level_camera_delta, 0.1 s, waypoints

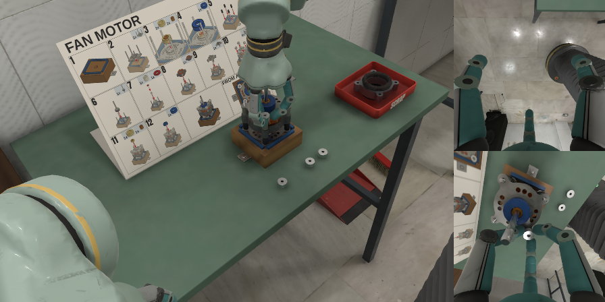R 34 552 620, 0 100 0, 52 0 -86, 17, tips 0 -18 145, 15 7 146, -12 11 146. L -127 445 124, 0 100 0, 35 0 94, 142, tips 0 82 147, 71 -41 147, -71 -41 147. Base. Camera 676, -5 72 69, 100 7 0

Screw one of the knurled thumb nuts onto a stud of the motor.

R511447497500500500504t500499501i504503500m496500500 L500500500500500500500 B500500500
